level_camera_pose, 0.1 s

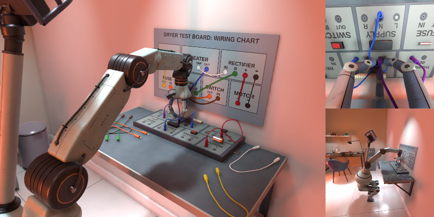R 86 435 1035, 0 100 -1, -31 1 95, 22, tips 0 -19 147, 17 9 147, -17 10 146. Base. Camera 505, 0 36 93, 100 -1 0
R522609509500600499469501595022t500500500i500500500m500500500 B500500500

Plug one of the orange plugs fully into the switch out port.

R522605509500600499469501595022
